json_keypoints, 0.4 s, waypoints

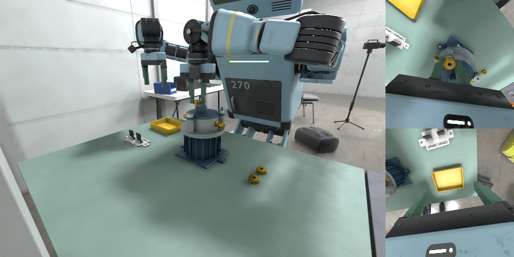R 429 -296 222, 0 0 -100, 0 -100 0, 110. L 440 -51 181, 1 0 -100, -39 92 -1, 28. Base. Camera 915 335 311, -71 -61 -36, -65 76 -1
{"right": {"points": [428.5, -296.6, 341.7, 428.6, -231.5, 221.8, 428.5, -361.5, 221.7]}, "left": {"points": [438.7, -50.5, 300.8, 430.5, -29.1, 180.7, 449.1, -72.8, 181.0]}, "base": [0.0, 0.0, 0.000]}

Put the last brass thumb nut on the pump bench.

{"right": {"points": [428.2, -295.7, 341.7, 428.3, -230.7, 221.8, 428.2, -360.7, 221.7]}, "left": {"points": [439.0, -49.8, 300.0, 419.5, -44.8, 179.8, 459.5, -55.7, 180.1]}, "base": [-0.4, 0.6, 0.000]}
